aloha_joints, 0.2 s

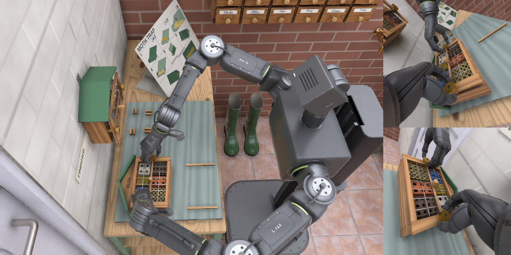R joints 109 28 -119 95 82 -36 37, 578 -31 917, 2 1 -100, 79 62 2, 30, tips 13 18 105, 20 61 105, 5 61 106, -9 34 55, -18 33 50. L joints 94 42 -100 76 125 -58 -53, 589 155 918, 0 -3 -100, -23 97 -2, 29, tips 13 -19 105, 20 -61 105, 5 -60 105, -8 -33 55, -18 -33 50. Torso joints 647. Base. Camera 457 539 1953, -3 -56 -83, -100 4 1
[1.648, 0.726, -1.740, 1.323, 2.181, -1.014, -0.930, 0.36, 0.013, -0.019, 0.105, 0.020, -0.061, 0.105, 0.005, -0.060, 0.105, -0.008, -0.033, 0.055, -0.018, -0.033, 0.050, 1.903, 0.483, -2.069, 1.661, 1.437, -0.633, 0.647, 0.38, 0.013, 0.018, 0.105, 0.020, 0.061, 0.105, 0.005, 0.061, 0.106, -0.009, 0.034, 0.055, -0.018, 0.033, 0.050, 0.647, 0.000, 0.000, 0.000]

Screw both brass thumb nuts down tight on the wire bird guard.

[1.603, 0.658, -1.672, 1.180, 2.250, -1.196, -1.194, 0.36, 0.013, -0.018, 0.105, 0.020, -0.060, 0.105, 0.005, -0.059, 0.105, -0.008, -0.033, 0.056, -0.018, -0.033, 0.050, 1.928, 0.447, -2.085, 1.708, 1.233, -0.740, 1.055, 0.37, 0.012, 0.017, 0.105, 0.020, 0.060, 0.106, 0.005, 0.060, 0.106, -0.009, 0.034, 0.056, -0.018, 0.033, 0.050, 0.647, 0.000, 0.000, 0.000]
